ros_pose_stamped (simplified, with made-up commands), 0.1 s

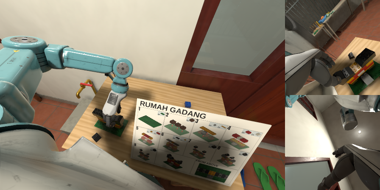R 377 -242 430, 90 22 38, -43 54 72, 96, tips 15 -12 123, 21 106 124, 4 106 125. L 293 255 139, 1 0 -100, 100 10 1, 42, tips 15 -18 124, 21 -76 125, 4 -76 125. Base. Head 29 52. Camera 145 36 587, 55 30 -78, 48 -88 0
right_pose: {position: {x: 0.3768, y: -0.2424, z: 0.4300}, orientation: {x: 0.180, y: 0.527, z: 0.444, w: 0.702}}
right_gripper: {position: 0.0960}
right_thumb: {thumb_x: 0.0150, thumb_y: -0.0120, thumb_z: 0.1231}
right_index: {index_x: 0.0212, index_y: 0.1057, index_z: 0.1242}
right_middle: {middle_x: 0.0041, middle_y: 0.1062, middle_z: 0.1253}
left_pose: {position: {x: 0.2928, y: 0.2546, z: 0.1389}, orientation: {x: 0.673, y: 0.740, z: 0.001, w: 0.002}}
left_gripper: {position: 0.0424}
left_thumb: {thumb_x: 0.0149, thumb_y: -0.0184, thumb_z: 0.1243}
left_index: {index_x: 0.0209, index_y: -0.0756, index_z: 0.1255}
left_middle: {middle_x: 0.0042, middle_y: -0.0759, middle_z: 0.1250}
base: {forward: 0.0000, left: 0.0000, turn_left: 0.000}
head: {pan: 0.500, tilt: 0.899}

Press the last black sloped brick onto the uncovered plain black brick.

right_pose: {position: {x: 0.3769, y: -0.2420, z: 0.4300}, orientation: {x: 0.180, y: 0.527, z: 0.444, w: 0.702}}
right_thumb: {thumb_x: 0.0150, thumb_y: -0.0119, thumb_z: 0.1231}
right_index: {index_x: 0.0212, index_y: 0.1056, index_z: 0.1243}
right_middle: {middle_x: 0.0040, middle_y: 0.1061, middle_z: 0.1253}
left_pose: {position: {x: 0.2563, y: 0.2856, z: 0.1462}, orientation: {x: 0.708, y: 0.706, z: -0.001, w: 0.001}}
left_gripper: {position: 0.0459}
left_thumb: {thumb_x: 0.0150, thumb_y: -0.0159, thumb_z: 0.1243}
left_index: {index_x: 0.0209, index_y: -0.0763, index_z: 0.1254}
left_middle: {middle_x: 0.0043, middle_y: -0.0766, middle_z: 0.1249}
base: {forward: -0.0001, left: 0.0002, turn_left: 0.000}
